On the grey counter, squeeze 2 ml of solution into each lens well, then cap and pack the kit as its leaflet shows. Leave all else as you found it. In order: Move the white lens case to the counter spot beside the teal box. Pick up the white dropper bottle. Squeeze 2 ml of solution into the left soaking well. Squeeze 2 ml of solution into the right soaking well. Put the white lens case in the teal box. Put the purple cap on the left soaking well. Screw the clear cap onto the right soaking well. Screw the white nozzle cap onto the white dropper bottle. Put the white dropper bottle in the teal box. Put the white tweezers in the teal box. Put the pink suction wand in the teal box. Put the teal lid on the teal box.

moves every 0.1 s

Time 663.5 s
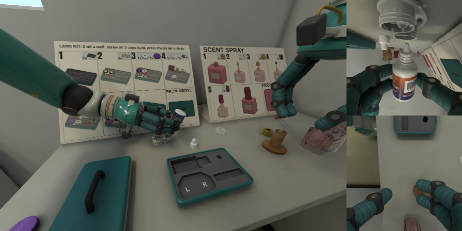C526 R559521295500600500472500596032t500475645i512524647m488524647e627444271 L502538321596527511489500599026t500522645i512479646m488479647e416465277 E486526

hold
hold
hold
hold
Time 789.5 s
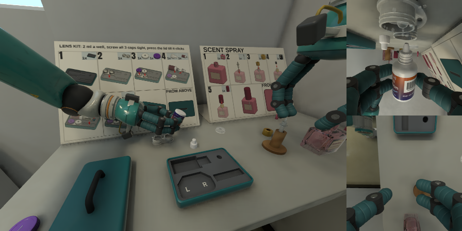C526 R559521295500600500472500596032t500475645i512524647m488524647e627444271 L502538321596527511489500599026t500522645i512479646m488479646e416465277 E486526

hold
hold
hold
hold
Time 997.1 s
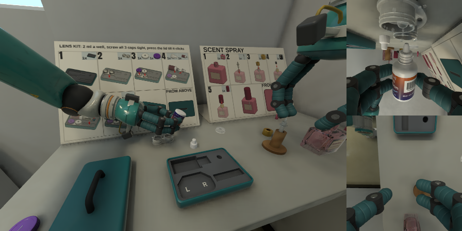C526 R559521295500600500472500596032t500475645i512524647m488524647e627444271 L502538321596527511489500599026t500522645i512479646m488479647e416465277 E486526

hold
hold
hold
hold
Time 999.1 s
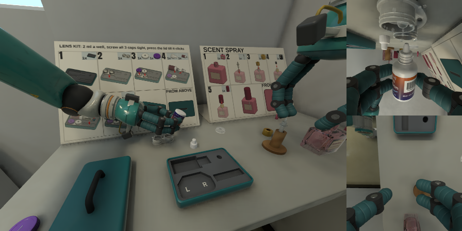C526 R559521295500600500472500596032t500475645i512524647m488524647e627444271 L502538321596527511489500599026t500522645i512479646m488479647e416465277 E486526

hold
hold
hold
hold
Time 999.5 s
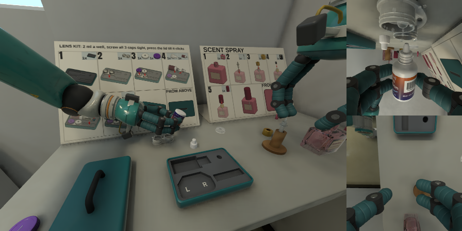C526 R559521295500600500472500596032t500475645i512524647m488524647e627444271 L502538321596527511489500599026t500522645i512479646m488479647e416465277 E486526

hold
hold
hold
hold
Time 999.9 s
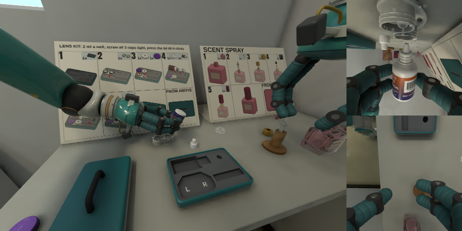C526 R559521295500600500472500596032t500475645i512524647m488524647e627444271 L502538321596527511489500599026t500522645i512479646m488479647e416465277 E486526

hold
hold
hold
hold
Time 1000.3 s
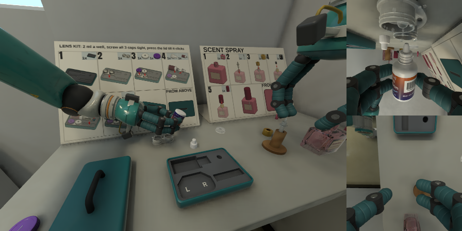C526 R559521295500600500472500596032t500475645i512524647m488524647e627444271 L502538321596527511489500599026t500522645i512479646m488479647e416465277 E486526

hold
hold
hold
hold
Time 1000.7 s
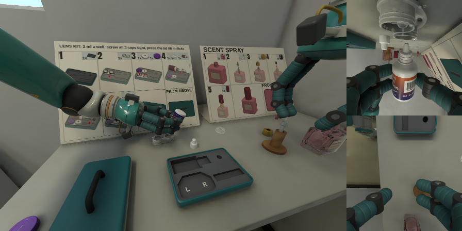C526 R559521295500600500472500596032t500475645i512524647m488524647e627444271 L502538321596527511489500599026t500522645i512479646m488479647e416465277 E486526

Li500509497m500511496
hold
hold
hold
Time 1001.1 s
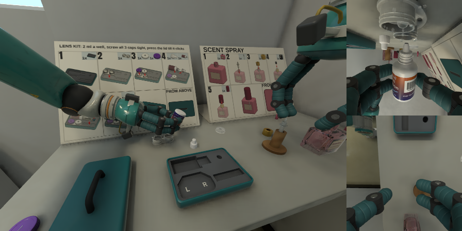C526 R559521295500600500472500596032t500475645i512524647m488524647e627444271 L502538321596527511489500599026t500522645i512479646m488479646e416465277 E486526

hold
hold
hold
hold
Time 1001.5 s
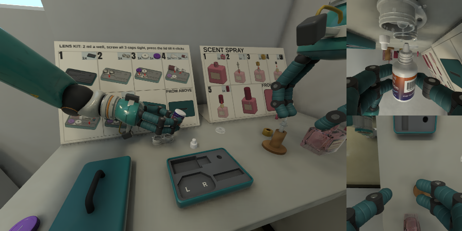C526 R559521295500600500472500596032t500475645i512524647m488524647e627444271 L502538321596527511489500599026t500522645i512479646m488479646e416465277 E486526

hold
hold
hold
hold
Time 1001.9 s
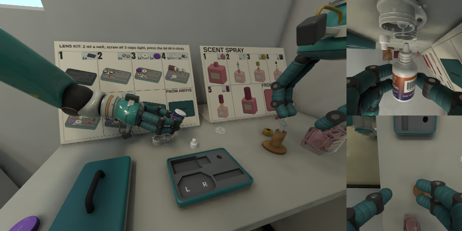C526 R559521295500600500472500596032t500475645i512524647m488524647e627444271 L502538321596527511489500599026t500522645i512479646m488479646e416465277 E486526

hold
L501495496509503501500
L501491491518506502500
L501491488527508503500
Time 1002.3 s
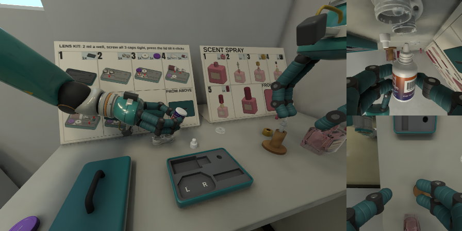C526 R559521295500600500472500596032t500475645i512524647m488524647e627444271 L502536319596527510493487599026t500522645i512479646m488479646e414464276 E486526

L500495486533509504500
L500496486536510504500
L499496486536511504500
L499496488535511504500
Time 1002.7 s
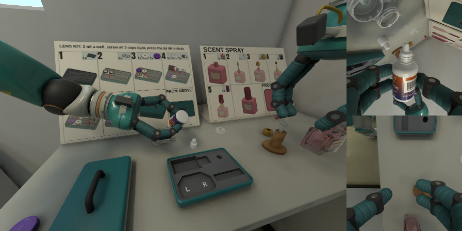C526 R559521295500600500472500596032t500475645i512524647m488524647e627444271 L502534313595528510511435575026t500522645i512479646m488479646e407464273 E486526

L498497490536511503500
L497498491536511503500
L497499493536511504500
L497500495536510504500e491505494
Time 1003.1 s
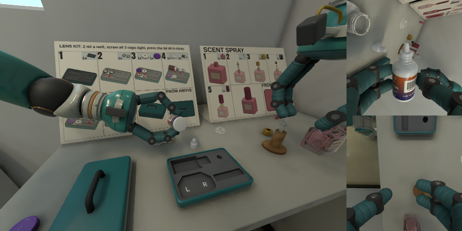C526 R559521295500600500472500596032t500475645i512524647m488524647e627444271 L501533310595528510524407529026t500522645i512479646m488479646e401468269 E486526

L496500497536510503500e495501496
L496500499536511503500e498499498
L496499501536511504500e499498499
L497501501536510504500e499500500
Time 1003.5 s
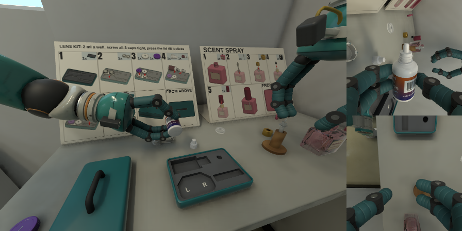C526 R559521295500600500472500596032t500475645i512524647m488524647e627445271 L499533309596528510529408474026t500522645i512479646m488479646e400468268 E486526

L498500501536510504500e499499500
L500500500536510504500e500500500
L500499500536510504500e500500500
L500500500536511504500e500500500
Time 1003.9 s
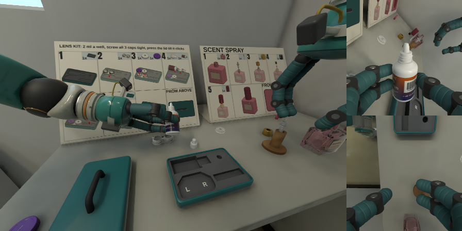C526 R559521295500600500472500596032t500475645i512524647m488524647e627444271 L499533309595528511527437427026t500522645i512479646m488479646e399468268 E486526

L500501500536511504500e500501500
L500500500536510503500e501500500
L500500500535510503500
L500500500530509504500e500500500
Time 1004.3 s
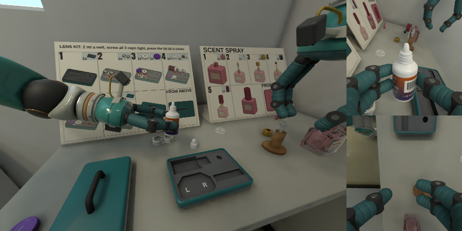C526 R559521295500600500472500596032t500475645i512524647m488524647e627445271 L499533309596527510515483403026t500522645i512479646m488479646e399468267 E486526

L500500500525507503500
L500499500515504502500
hold
L500500500
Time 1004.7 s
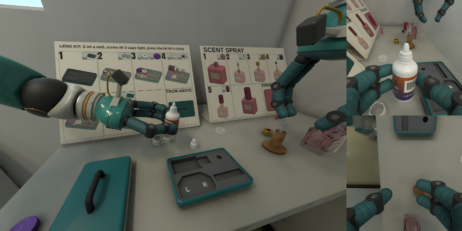C526 R559521295500600500472500596032t500475645i512524647m488524647e627445271 L499533309595528511511502401026t500522645i512479646m488479646e399469267 E486526

hold
L498500500
L488495501500499499500
L476489503500498498500
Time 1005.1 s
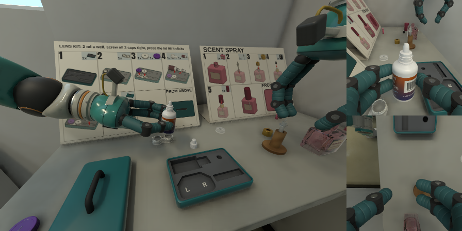C526 R559521295500600500472500596032t500475645i512524647m488524647e627445271 L495531310596527512512501401026t500522645i512479646m488479646e397468266 E486526

L464483504500496498500
L455480504501495498500
L450477505501495498500
L449477505500495497500
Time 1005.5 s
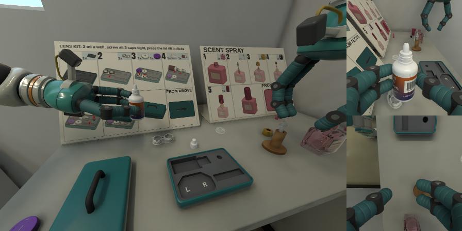C526 R559521295500600500472500596032t500475645i512524647m488524647e627445271 L476523312595524519519502402026t500522645i512479646m488479646e387461257 E486526

L449478506500494497500
L449478506501494497500
L450478505501495497500e486484477
L454479504500495498500
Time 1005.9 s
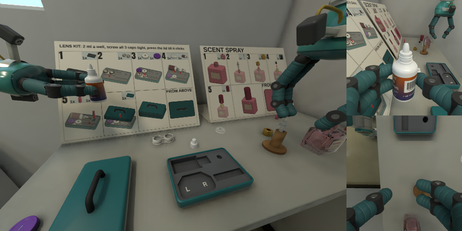C526 R559521295500600500472500596032t500475645i512524647m488524647e627444271 L454513314594520527527502404026t500522645i512479646m488479646e379454246 E486526

L462482505500496498500
L474487503500497499500
L486494502500499499500
hold
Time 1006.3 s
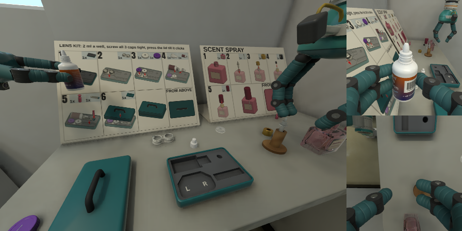C526 R559520295500600500472500596032t500475645i512524647m488524647e627444271 L445508316593519530531501405026t500522645i512479646m488479646e377451241 E486526

hold
hold
hold
hold
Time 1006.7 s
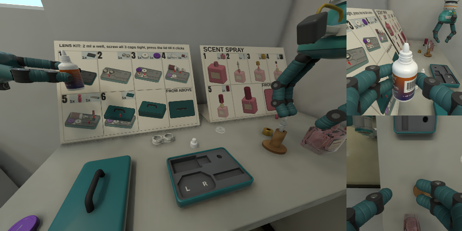C526 R559520295500600500472500596032t500475645i512524647m488524647e627444271 L445508316593519530531501405026t500522645i512479646m488479646e377451241 E486526

hold
R489503505e491497513
R477506510e480501528
R464509515e470505540
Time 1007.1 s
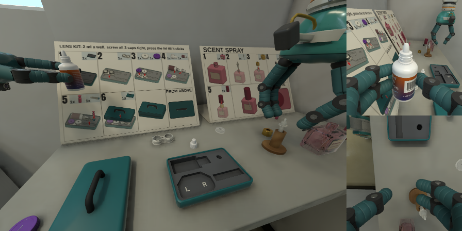C526 R552523298500600500472500596032t500475645i512524647m488524647e623445277 L445508316593519530531501405026t500522645i512479646m488479646e377451241 E486526

R457513517
R452513520
R451513520
R451514520501499500500
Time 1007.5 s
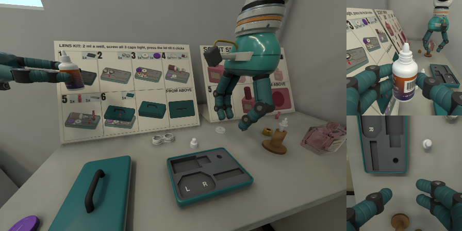C526 R534527305500600500472501596032t500475645i512524647m488524647e605449296 L445508316593519530531501405026t500522645i512479646m488479646e377451241 E486526

R451514520
R451513520
R451513520e452511519
R452513520e452510515
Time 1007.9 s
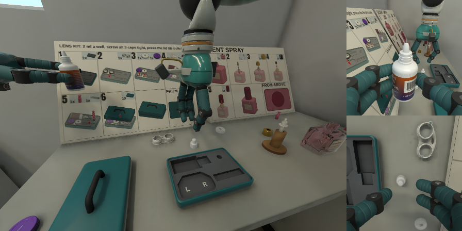C526 R511534315501600500471501596032t500475645i512524647m488524647e584455307 L445508316593519530531501405026t500522645i512479646m488479646e377451241 E486526

R455512519e455511511
R465511515e465511507
R474507511
R487504505
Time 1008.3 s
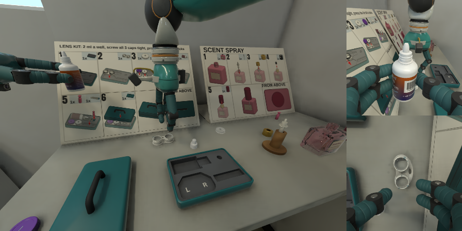C526 R497538321500600499471501596032t500475645i512524647m488524647e568459310 L445509316593519530531501405026t500522645i512479646m488479646e377451241 E486526

hold
hold
hold
hold
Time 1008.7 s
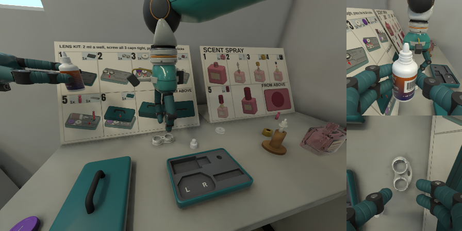C526 R497538321500600500471500596032t500475645i512524647m488524647e568460310 L445509316593519530531501405026t500522645i512479646m488479646e377451241 E486526

hold
hold
hold
R497507499
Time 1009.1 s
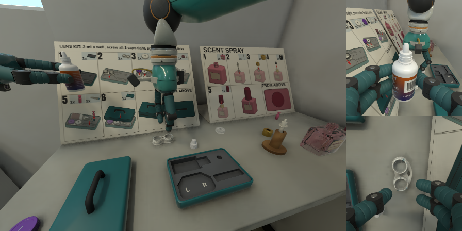C526 R497538321500600500471500596032t500475645i512524647m488524647e568460310 L445509316593519530531501405026t500522645i512479646m488479646e377451241 E486526

R493514497
R492519497
R493518497
R496516498
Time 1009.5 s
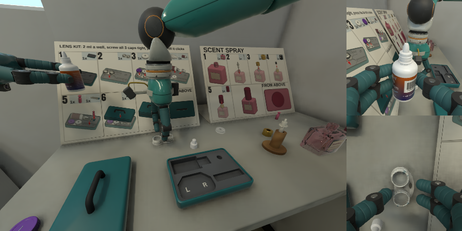C526 R494546320500600500471500596032t500475645i512524647m488524647e564464311 L445509316593519530531501405026t500522645i512479646m488479646e377451241 E486526

R499513499
R500507500
hold
R500500500
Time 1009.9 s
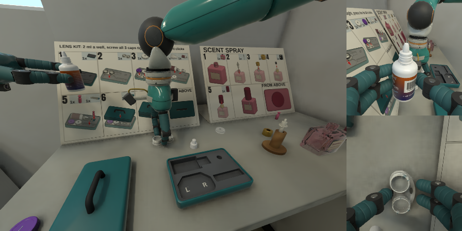C526 R493549320500600500471500596032t500475645i512524647m488524647e563467311 L445509316593519530531501405026t500522645i512479646m488479646e377451241 E486526

hold
hold
Rt500505500i500495500m500495500
hold
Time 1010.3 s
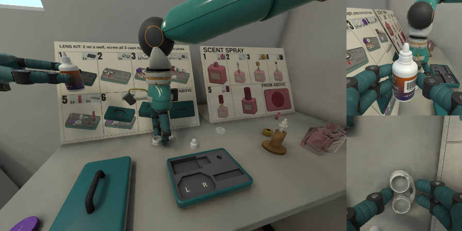C526 R493549320500600500471500596028t500477646i512522647m488522647e563467311 L445509316593519530531501405026t500522645i512479646m488479646e377451241 E486526

Rt500505500i500495500m500495500
Rt500505500i500495500m500495500
Rt500505500i500495500m500495500
Rt500505500i500495500m500495500
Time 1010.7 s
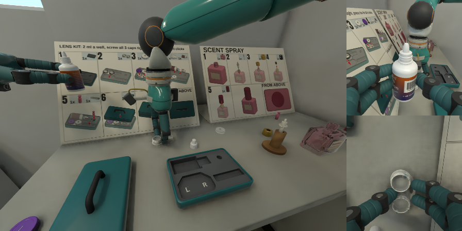C526 R493549320500600500471500596018t500482646i512517647m488517647e563467311 L445509316593519530531501405026t500522645i512479646m488479646e377451241 E486526

Rt500501500i500499500m500498500
Rt500504499i500497499m500497499
Rt500507497i500495498m500495498
Rt500510496i500493497m500493497
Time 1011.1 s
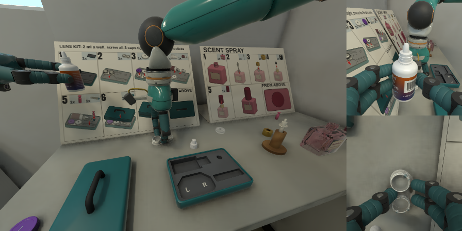C526 R493549320500600500471500596018t500482646i512517647m488517647e563467311 L445509316593519530531501405026t500522645i512479646m488479646e377451241 E486526

hold
hold
Rt500509496
hold
